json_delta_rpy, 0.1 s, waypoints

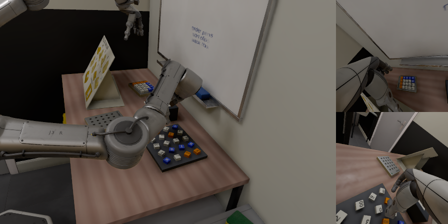R 706 -189 854, 3 2 -100, -31 95 1, 12, tips 16 31 122, 18 70 123, 7 47 80, -11 43 72. L 799 161 1113, 0 0 -100, -87 -50 0, 104, tips 9 10 133, 25 -112 135, 6 -113 135, -11 -113 131. Base. Camera 214 -817 1379, 56 65 -51, 79 -61 8

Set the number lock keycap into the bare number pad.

{"right": {"position": {"x": 19.8, "y": 24.2, "z": -29.2}, "rotation": {"roll": -0.4, "pitch": -0.6, "yaw": 7.0}, "grip": 0.13, "thumb": {"thumb_x": -0.3, "thumb_y": -0.8, "thumb_z": 0.2}, "index": {"index_x": -0.1, "index_y": 0.6, "index_z": 0.2}, "middle": {"middle_x": -0.1, "middle_y": -0.8, "middle_z": -0.7}, "ring": {"ring_x": 0.0, "ring_y": 0.0, "ring_z": -0.5}}, "left": {"position": {"x": 0.0, "y": 0.5, "z": -0.1}, "rotation": {"roll": 0.0, "pitch": 0.1, "yaw": 0.0}}, "base": {"forward": 0.0, "left": -0.3, "turn_left": 0.0}}
